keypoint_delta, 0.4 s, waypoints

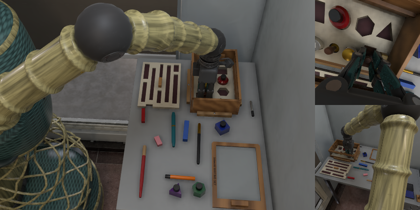R 153 1028 870, 0 100 0, -7 0 -100, 19. Camera 1074, -1 78 62, 100 1 0

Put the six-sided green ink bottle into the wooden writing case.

R500454491
